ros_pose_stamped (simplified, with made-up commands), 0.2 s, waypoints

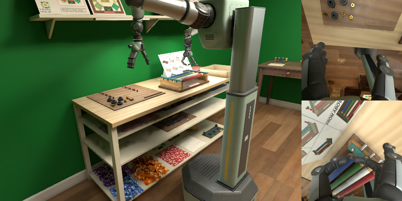R 632 -419 149, 0 2 -100, -70 -72 -1, 10, tips 0 -16 129, 23 82 143, 0 11 130, -23 92 138. L 427 369 293, 0 0 -100, 0 -100 0, 126, tips 0 76 145, 23 -74 147, 0 -74 147, -23 -74 147. Base. Camera -597 1185 503, 71 -62 -34, -67 -74 -5
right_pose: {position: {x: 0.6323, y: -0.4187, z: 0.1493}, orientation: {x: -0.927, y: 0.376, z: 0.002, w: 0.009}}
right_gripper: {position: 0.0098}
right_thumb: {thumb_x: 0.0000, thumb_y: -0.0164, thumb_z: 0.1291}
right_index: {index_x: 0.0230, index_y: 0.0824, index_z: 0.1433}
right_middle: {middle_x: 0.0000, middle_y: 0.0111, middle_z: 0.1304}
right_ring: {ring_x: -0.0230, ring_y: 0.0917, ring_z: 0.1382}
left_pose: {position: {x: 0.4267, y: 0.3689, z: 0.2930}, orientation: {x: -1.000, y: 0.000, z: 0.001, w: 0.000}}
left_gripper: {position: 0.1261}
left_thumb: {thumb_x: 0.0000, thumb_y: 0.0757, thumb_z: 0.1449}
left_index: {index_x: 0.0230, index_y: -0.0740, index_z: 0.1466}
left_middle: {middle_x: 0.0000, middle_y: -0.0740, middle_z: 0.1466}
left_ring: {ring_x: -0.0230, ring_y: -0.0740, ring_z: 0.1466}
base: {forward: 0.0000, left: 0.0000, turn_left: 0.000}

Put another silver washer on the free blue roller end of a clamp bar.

right_pose: {position: {x: 0.6281, y: -0.4209, z: 0.1366}, orientation: {x: -0.927, y: 0.376, z: 0.001, w: 0.009}}
right_gripper: {position: 0.0000}
right_thumb: {thumb_x: 0.0000, thumb_y: -0.0133, thumb_z: 0.1273}
right_index: {index_x: 0.0230, index_y: 0.0821, index_z: 0.1434}
right_middle: {middle_x: 0.0000, middle_y: 0.0064, middle_z: 0.1280}
right_ring: {ring_x: -0.0230, ring_y: 0.0920, ring_z: 0.1382}
left_pose: {position: {x: 0.4267, y: 0.3688, z: 0.2930}, orientation: {x: -1.000, y: 0.000, z: 0.001, w: 0.000}}
base: {forward: -0.0001, left: 0.0001, turn_left: 0.000}
